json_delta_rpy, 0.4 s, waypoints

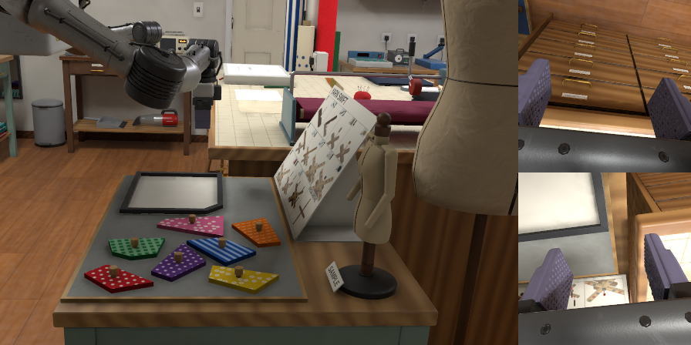R 435 -53 164, 0 0 -100, -5 100 0, 70. L 243 378 180, 0 0 -100, 0 100 0, 94. Base. Camera 474 -1484 482, 8 95 -30, 100 -7 4

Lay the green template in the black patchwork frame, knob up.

{"right": {"position": {"x": -33.3, "y": -138.9, "z": -18.6}, "rotation": {"roll": -0.1, "pitch": 0.3, "yaw": 9.9}, "grip": 0.33}, "left": {"position": {"x": -0.1, "y": 0.0, "z": -0.3}, "rotation": {"roll": 0.1, "pitch": 0.0, "yaw": 0.0}}, "base": {"forward": 0.0, "left": 0.1, "turn_left": 0.0}}
